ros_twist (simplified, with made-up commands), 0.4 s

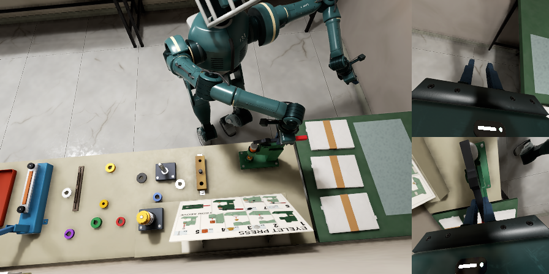R 557 6 257, 0 0 -100, -94 35 0, 14. L 392 624 83, 28 67 -68, 92 -39 0, 28. Base. Camera 786 -382 1159, -38 13 -92, 42 91 -5

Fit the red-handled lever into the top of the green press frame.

right_twist: {linear: {x: 0.001, y: 0.000, z: -0.009}, angular: {x: 0.00, y: 0.00, z: 0.00}}
right_gripper: {position: 0.009}
left_twist: {linear: {x: 0.000, y: 0.000, z: 0.000}, angular: {x: 0.00, y: 0.00, z: 0.00}}
left_gripper: {position: 0.028}
cmd_vel: {linear: {x: 0.000, y: 0.000}, angular: {z: 0.000}}
